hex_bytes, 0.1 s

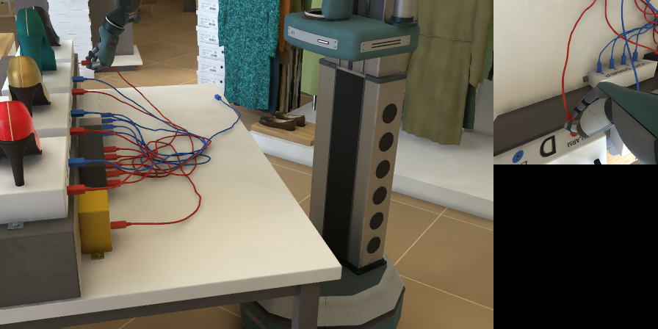R -464 471 1791, -76 45 47, 12 80 -58, 2, tips 16 35 124, 16 59 126, 7 45 63. Base. Camera 628, 1 41 91, 100 -2 0

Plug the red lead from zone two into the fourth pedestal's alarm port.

7E6803817800800800FFF800800800800800800800800800800800800
